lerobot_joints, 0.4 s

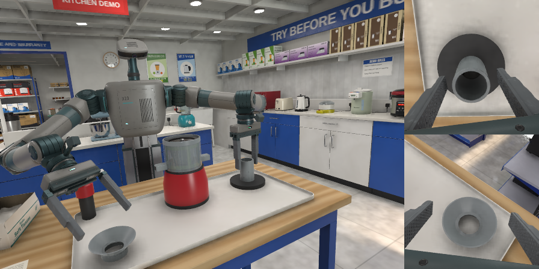R joints 58 34 -52 86 -114 55 -5, 814 -133 96, 55 53 -64, 69 -72 0, 128. L joints 72 57 -68 102 -98 98 60, 590 383 87, 0 0 -100, 30 -95 0, 84. Torso joints 718. Camera 1389 -41 390, -94 29 -19, 30 95 -7
{"right_j1.pos": 58.2, "right_j2.pos": 34.1, "right_j3.pos": -52.5, "right_j4.pos": 86.1, "right_j5.pos": -114.3, "right_j6.pos": 54.6, "right_j7.pos": -5.0, "right_grip.pos": 100, "left_j1.pos": 71.8, "left_j2.pos": 57.3, "left_j3.pos": -67.9, "left_j4.pos": 102.2, "left_j5.pos": -98.1, "left_j6.pos": 98.3, "left_j7.pos": 60.1, "left_grip.pos": 66, "t1.pos": 717.7}

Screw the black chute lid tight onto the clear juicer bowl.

{"right_j1.pos": 58.2, "right_j2.pos": 34.1, "right_j3.pos": -52.5, "right_j4.pos": 86.1, "right_j5.pos": -114.3, "right_j6.pos": 54.6, "right_j7.pos": -5.0, "right_grip.pos": 100, "left_j1.pos": 70.8, "left_j2.pos": 57.4, "left_j3.pos": -68.2, "left_j4.pos": 102.2, "left_j5.pos": -99.0, "left_j6.pos": 97.2, "left_j7.pos": 59.9, "left_grip.pos": 66, "t1.pos": 717.7}
